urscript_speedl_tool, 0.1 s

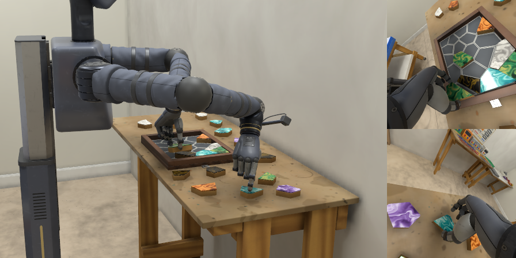R 177 579 1465, 0 100 0, -19 0 -98, 37, tips 15 11 124, 15 83 126, 6 43 74, -10 40 66, -21 39 60. L -54 557 1733, 16 96 -23, 51 -28 -82, 31, tips 15 -15 124, 15 -77 125, 6 -44 64, -10 -42 58, -22 -41 52. Base. Camera 623, 0 28 96, 100 -1 0

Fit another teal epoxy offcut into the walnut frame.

speedl(in_tool([-0.002, -0.003, 0.054, 0.00, 0.00, 0.00]), a=5) # right
rq_move(175) # right
set_thumb([0.000, 0.000, 0.000]) # right
set_index([0.000, 0.000, 0.000]) # right
set_middle([0.000, 0.000, 0.000]) # right
set_ring([0.000, 0.000, 0.000]) # right
set_little([0.000, 0.000, 0.000]) # right
speedl(in_tool([-0.005, -0.027, 0.018, -0.04, 0.00, 0.01]), a=5) # left
rq_move(214) # left
set_thumb([0.000, 0.000, 0.000]) # left
set_index([0.000, 0.000, 0.000]) # left
set_middle([0.000, 0.000, 0.000]) # left
set_ring([0.000, 0.000, 0.000]) # left
set_little([0.000, 0.000, 0.000]) # left
set_base([0.000, 0.000, 0.00])
